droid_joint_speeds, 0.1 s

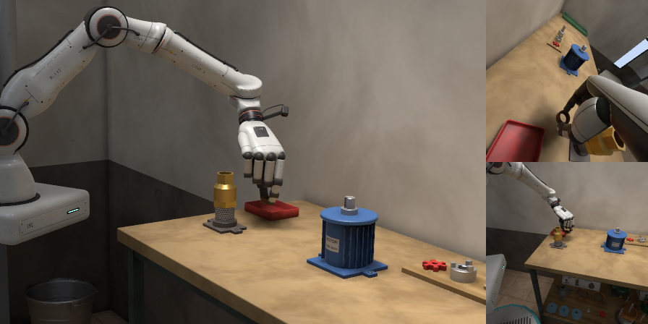R joints -47 40 80 -64 79 87, 603 388 83, 0 -1 -100, 73 -68 1, 18, tips 21 39 176, 22 92 178, 10 64 89, -14 61 79, -31 60 72. Torso joints 498. Base. Camera 1475 -1475 585, -44 87 -20, 89 46 2

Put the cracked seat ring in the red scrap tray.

[-0.25, -0.04, 0.12, 0.05, -0.62, -0.28, 0.98, 0.000, 0.000, 0.000, 0.000, 0.000, 0.000, 0.000, 0.000, 0.000, 0.000, 0.000, 0.000, 0.000, 0.000, 0.000, 0.000, 0.000, 0.000, 0.00]
